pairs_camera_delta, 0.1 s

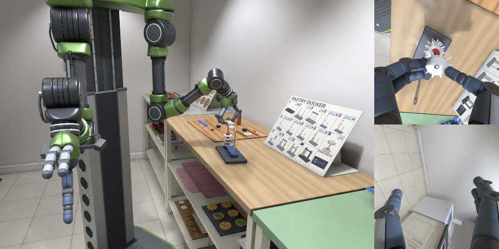R -230 130 484, 28 66 -70, 15 -75 -65, 126, tips 0 -75 146, 12 74 147, -12 74 147. L 205 -6 1278, 7 95 31, 86 -21 46, 30, tips 0 22 129, 12 -25 130, -12 -26 130. Base. Camera 482, 1 -96 -26

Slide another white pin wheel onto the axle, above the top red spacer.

R: position x=+0 y=+0 z=+0 index index_x=+0 index_y=+0 index_z=+0 middle middle_x=+0 middle_y=+0 middle_z=+0 | L: position x=-1 y=+7 z=+1 grip=-15 thumb thumb_x=+0 thumb_y=-2 thumb_z=-1 index index_x=+0 index_y=+3 index_z=-1 middle middle_x=+0 middle_y=+2 middle_z=-1 | base forward=+0 left=+0 turn_left=+0.0
